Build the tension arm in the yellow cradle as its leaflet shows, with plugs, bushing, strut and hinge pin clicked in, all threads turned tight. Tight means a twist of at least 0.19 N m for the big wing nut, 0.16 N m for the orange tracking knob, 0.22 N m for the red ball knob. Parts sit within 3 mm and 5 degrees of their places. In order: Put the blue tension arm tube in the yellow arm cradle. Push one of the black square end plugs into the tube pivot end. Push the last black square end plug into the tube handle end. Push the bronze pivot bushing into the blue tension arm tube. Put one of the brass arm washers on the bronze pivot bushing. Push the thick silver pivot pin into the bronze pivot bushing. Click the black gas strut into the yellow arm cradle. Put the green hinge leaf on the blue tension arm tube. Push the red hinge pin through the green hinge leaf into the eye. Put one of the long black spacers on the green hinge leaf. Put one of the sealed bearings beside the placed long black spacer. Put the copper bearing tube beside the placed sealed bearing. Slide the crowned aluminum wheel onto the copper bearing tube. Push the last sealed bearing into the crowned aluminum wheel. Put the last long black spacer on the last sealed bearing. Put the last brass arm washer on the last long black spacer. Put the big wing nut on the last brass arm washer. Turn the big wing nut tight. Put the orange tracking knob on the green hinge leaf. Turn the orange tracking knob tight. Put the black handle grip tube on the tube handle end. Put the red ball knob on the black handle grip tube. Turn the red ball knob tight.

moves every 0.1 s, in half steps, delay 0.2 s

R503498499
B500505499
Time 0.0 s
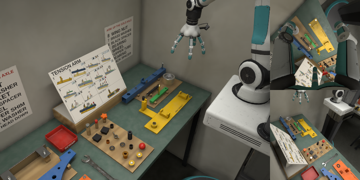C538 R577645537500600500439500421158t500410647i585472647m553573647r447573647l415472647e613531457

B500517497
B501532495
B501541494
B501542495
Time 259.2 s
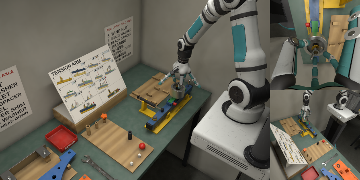C538 R568691518499600500508500600055t500465646i612464629m521529646r479528647l390464632e593549458

R503492514
R492494518
R473496523
R470498531
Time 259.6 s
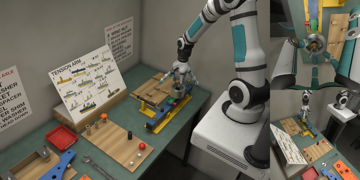C538 R568690520499600500508500600055t500465646i612464629m521529646r479528647l389464631e594550459

R483500541
R505500545t500501500
R526498541
R541498526t500504499
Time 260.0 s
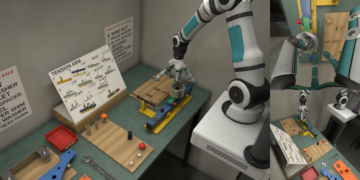C538 R563690527500600500508500600056t500463647i612464629m521529646r479528647l389464631e591553463

R550500504t500505499
R547500481
R535498463t500503499
R516498452t500501500
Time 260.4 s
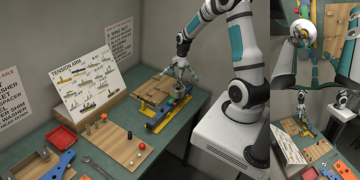C538 R570690533499600500509500600055t500465647i612464629m521529646r479528647l389464631e594554466

R493500449t500498501
R472502458
R457502473t500493502
R453500498t500494501
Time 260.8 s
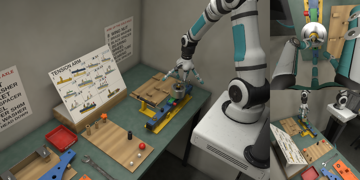C538 R574689525499600500509500600050t500471645i612464629m521529646r479528647l389464631e596550461

R458500522t500495501
R476500537
R496500546
R518500545t500502500
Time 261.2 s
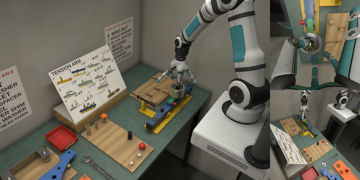C538 R564690524500600500508500600056t500463647i612464629m521529646r479528647l389464631e592552461

R538498533t500504499
R547498511t500505499
R550498489t500506498
R541498470
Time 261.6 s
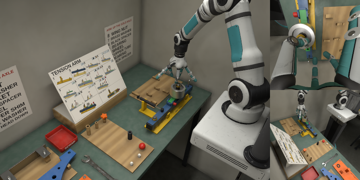C538 R567690533499600500508500600057t500461648i612464629m521529646r479528647l389464631e592554466

R524500454
R502500449
R479502452
R462502467t500495502
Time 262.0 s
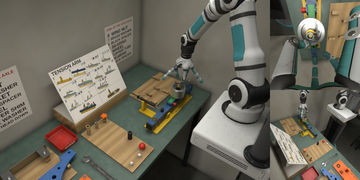C538 R574690528499600500509500600052t500469645i612464629m521529646r479528647l389464631e596551463

R453502487t500492503
R456500512t500494502
R466500534
R488500545t500498501
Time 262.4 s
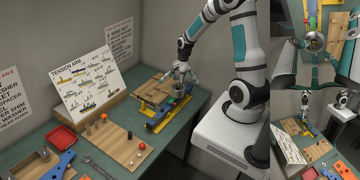C538 R567690522499600500508500600053t500467646i612464629m521529646r479528647l389464631e593551460

R511500546t500501500
R533498535
R546500519t500505499
R550500499
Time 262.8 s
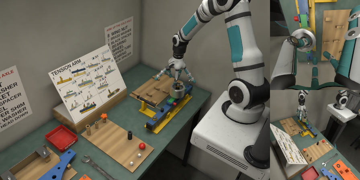C538 R564690531499600500508500600058t500460648i612464629m521529646r479528647l389464631e591554465

R545498476t500505498
R530498459t500503499
R509500447
R489502450
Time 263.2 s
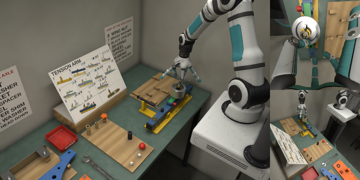C538 R573691531499600500509500600054t500466647i612464629m521529646r479528647l389464631e595553465

R469502461t500496501
R455502479t500493502
R451500503t500494502
R463500526
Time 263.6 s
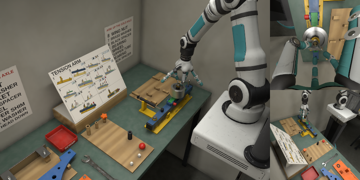C538 R571691523499600500509500600052t500470645i612464629m521529646r479528647l389464631e594550461

R480500542t500498501
R502498546
R525498543t500502499
R541500526
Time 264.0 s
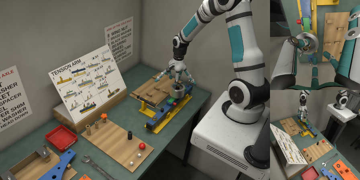C538 R563691527500600500508500600057t500462648i612464629m521529646r479528647l389464631e591553464

R550498506t500505498
R544498493t500505498
Rt500504499
R509492495t500502500
